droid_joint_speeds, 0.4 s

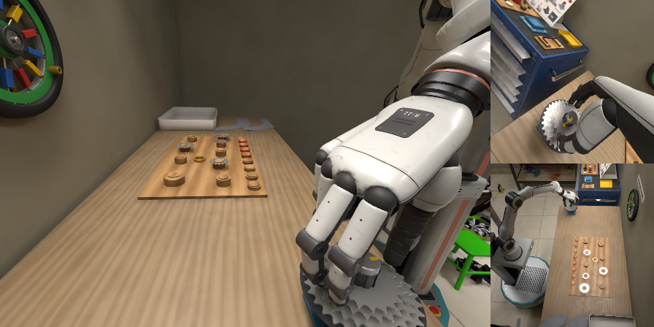R joints -61 31 83 -46 46 45, 468 611 112, 1 0 -100, 90 43 1, 85, tips 21 14 177, 34 119 178, 9 120 178, -14 57 93, -30 55 84. Torso joints 476. Base. Camera 611 808 319, 1 -92 -39, -100 -3 3

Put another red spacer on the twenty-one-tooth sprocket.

[0.09, -0.24, 0.09, 0.11, 0.09, -0.25, 0.60, 0.001, 0.026, 0.000, 0.000, -0.025, 0.000, 0.000, -0.020, 0.000, 0.000, 0.000, 0.000, 0.000, 0.000, 0.000, 0.000, 0.000, 0.000, 0.000]
